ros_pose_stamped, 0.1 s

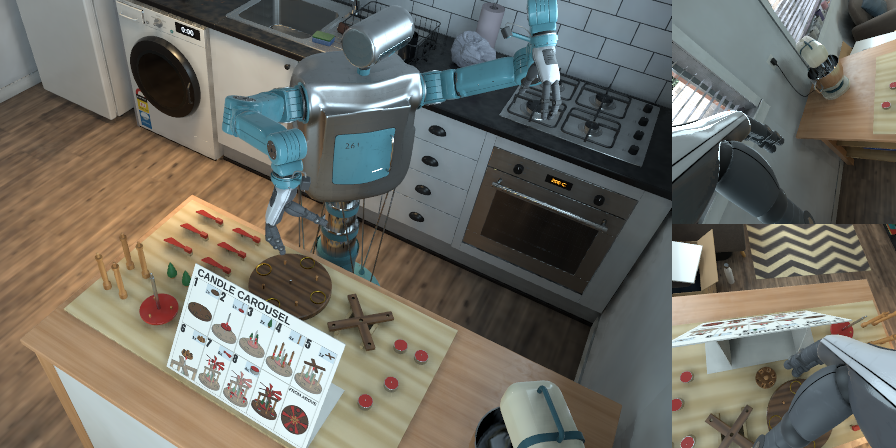R 583 -340 1304, 25 57 -79, -3 -81 -59, 96, tips 15 -12 123, 21 106 124, 4 106 125. L 419 321 1467, 0 0 -100, -100 0 0, 96, tips 15 12 123, 21 -106 124, 4 -106 125. Base. Camera 1460 -623 2264, -66 27 -70, 31 95 8
right_pose: {position: {x: 0.5826, y: -0.3395, z: 1.3038}, orientation: {x: -0.943, y: 0.051, z: -0.114, w: 0.307}}
right_gripper: {position: 0.0960}
right_thumb: {thumb_x: 0.0151, thumb_y: -0.0119, thumb_z: 0.1231}
right_index: {index_x: 0.0212, index_y: 0.1056, index_z: 0.1243}
right_middle: {middle_x: 0.0041, middle_y: 0.1062, middle_z: 0.1253}
left_pose: {position: {x: 0.4193, y: 0.3206, z: 1.4674}, orientation: {x: 0.707, y: -0.707, z: 0.000, w: 0.001}}
left_gripper: {position: 0.0960}
left_thumb: {thumb_x: 0.0151, thumb_y: 0.0120, thumb_z: 0.1231}
left_index: {index_x: 0.0212, index_y: -0.1057, index_z: 0.1242}
left_middle: {middle_x: 0.0041, middle_y: -0.1062, middle_z: 0.1253}
base: {forward: 0.0000, left: 0.0000, turn_left: 0.000}

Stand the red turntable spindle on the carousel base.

right_pose: {position: {x: 0.5955, y: -0.3815, z: 1.2793}, orientation: {x: -0.917, y: 0.151, z: -0.165, w: 0.330}}
right_thumb: {thumb_x: 0.0150, thumb_y: -0.0119, thumb_z: 0.1231}
left_pose: {position: {x: 0.4191, y: 0.3207, z: 1.4675}, orientation: {x: 0.707, y: -0.707, z: 0.000, w: 0.001}}
